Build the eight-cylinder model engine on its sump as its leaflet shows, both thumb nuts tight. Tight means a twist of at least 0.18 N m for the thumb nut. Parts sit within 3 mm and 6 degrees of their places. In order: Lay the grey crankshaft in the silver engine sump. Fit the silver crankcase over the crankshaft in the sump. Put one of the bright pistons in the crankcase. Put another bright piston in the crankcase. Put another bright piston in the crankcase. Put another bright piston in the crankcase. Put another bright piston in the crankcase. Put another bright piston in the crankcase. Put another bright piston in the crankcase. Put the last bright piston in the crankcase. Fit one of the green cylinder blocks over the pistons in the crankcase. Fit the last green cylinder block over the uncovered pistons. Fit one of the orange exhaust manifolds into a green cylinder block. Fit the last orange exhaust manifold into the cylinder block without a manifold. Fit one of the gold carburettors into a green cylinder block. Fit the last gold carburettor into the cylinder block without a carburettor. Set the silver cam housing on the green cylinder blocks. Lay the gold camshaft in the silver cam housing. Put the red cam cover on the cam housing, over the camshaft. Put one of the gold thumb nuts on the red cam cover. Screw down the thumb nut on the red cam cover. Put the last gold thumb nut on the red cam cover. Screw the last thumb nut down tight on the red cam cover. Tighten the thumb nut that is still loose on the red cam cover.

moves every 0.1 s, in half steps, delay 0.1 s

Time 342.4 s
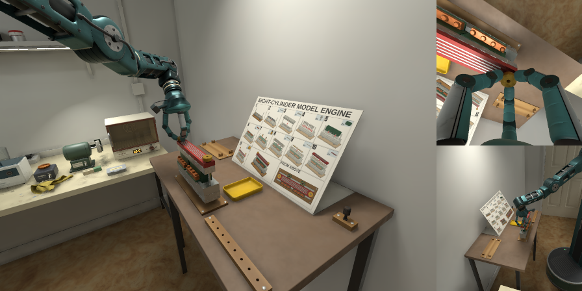C522 R460558422501600500453500588021t500480652i516509651m484509652e431483377

Ri475485483m526483482
Rt500515493i483489490m518488489
Rt500504498i496497498m505497498
Rt500499500i501500500m499500500
Rt500498500
R499500498t500498500i501501500m499500500
Rt500498500m500500499
Rt500499500
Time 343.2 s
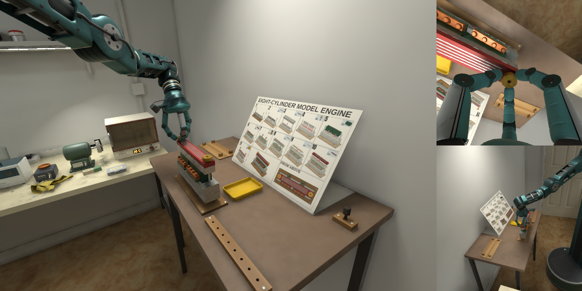C522 R460558422501600500454501589027t500477652i518510652m480511653e431483377

hold
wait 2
R500500500501484502500
R500500500501464502500m501499499
R500500500500432500500
R498500501500408500500
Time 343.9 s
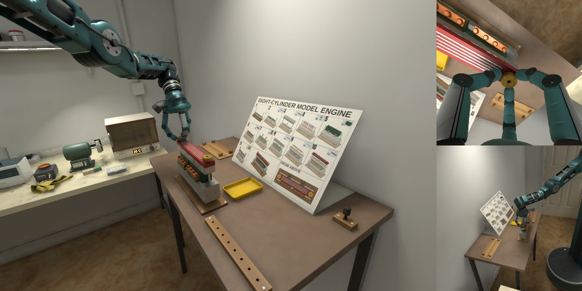C522 R460558422500600500443500583028t500477652i518511652m481511652e430487375

R497500499500394500500i500500499
R499500498500392500500
R501500497500390500500m500500501
R501500497502390499500
R501500497502390499500
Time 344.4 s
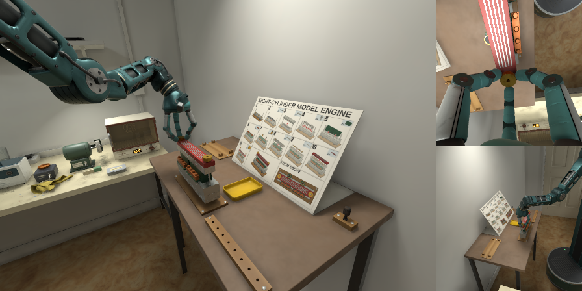C522 R459558422499600500400499507027t500477652i518511651m481511652e424506361

R499500498502392499500
R500500500500392500500i501501501m499501500
R502500499500398500500
R502500499502434499500
R502500499502474499500
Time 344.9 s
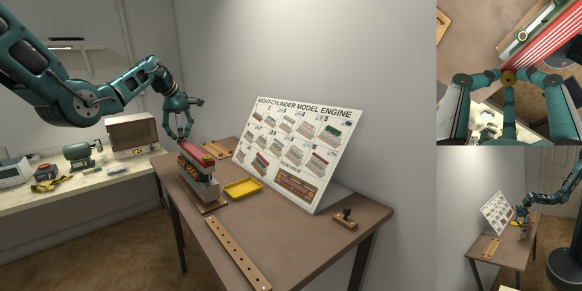C522 R459558422500600499436499423029t500476652i519511652m481511652e425514349

hold
Rt500499500i501501500m499501500
Rt500502500i498499500m502499500
Rt500504500i496498500m504498500
R500500500500504500500
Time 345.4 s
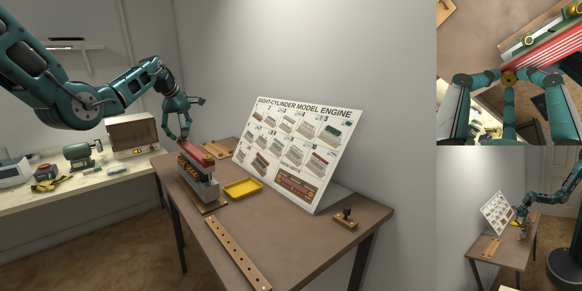C522 R460558422500600500445500416028t500477652i519511652m480511652e425515348

R500500500500516500500t500499500i496498500m504498500
R499500498500534500500t500504498i495497497m506497497
R497500499498564501500t500514494i484491491m516491491
R498500501498590501500t500522489i476486484m525486484
R501500502500606500500t500518492i482489490m519489489
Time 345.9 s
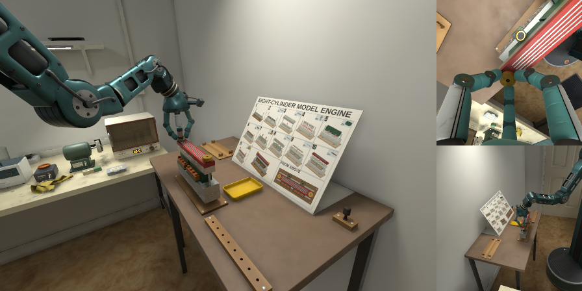C522 R459558422499600500421499438022t500478652i516509651m484509652e424514349

R500500500499610498500t500520491i480488488m521487487
R500498500499610498500t500521489i478487485m524486484
R501498502499610498500t500523488i477486484m526485482
R501500502500610500500i477486484m526484482
R502498499500608500500i476486484m526484482
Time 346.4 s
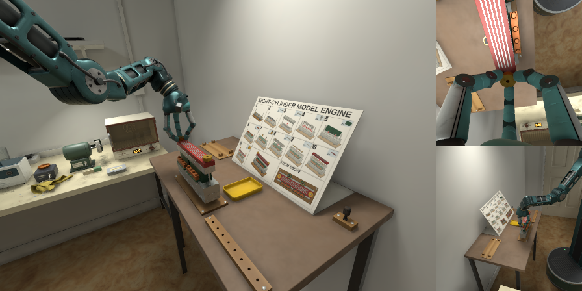C522 R459558422500600500404500529021t500479652i515508651m484509652e424505362

R502498499498600501500m526484482
R502498499498592501500
R503498497498572501500m526483482
R503498497500540500500m526483482
Rt500523488i477485484m526483482
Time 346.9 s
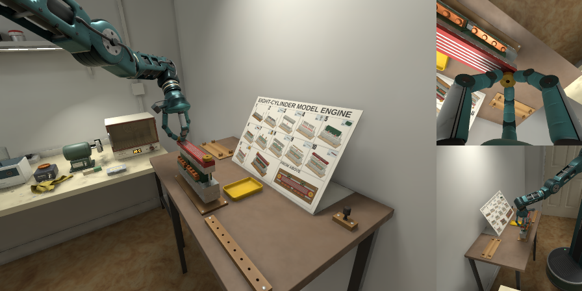C522 R459558422501600500451501587021t500480652i515508651m484510652e430485376

Ri477485484m526483481
Ri477485484m526483481
R501498497500500500500i477485484m526482481
Ri477485484m526482481
Ri477485484m526482481
Ri477485484m526482481
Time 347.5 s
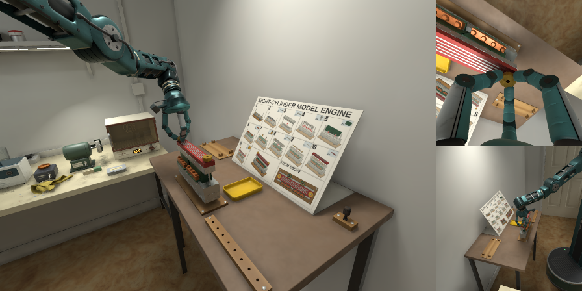C522 R459558422501600499452501588022t500480652i515509651m483510652e431483377

Rt500516493i484490491m518488489
Rt500504498i496498498m505497498
Rt500499500i501500500m499500500
Rt500498500i501501500
Rt500498500i501501500m500500499
Rt500498500m500500499
Rt500499500i500500499
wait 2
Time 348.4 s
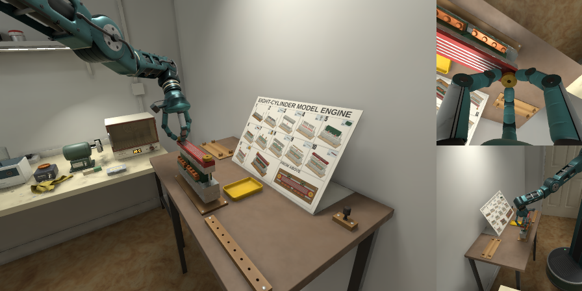C522 R459558422501600500453501588028t500477652i518510651m480512652e431483377

hold
R500500500501486502500
R502500499501466502500m501499500
R500500500501434502500
R500500500500408500500
R499500498500394500500
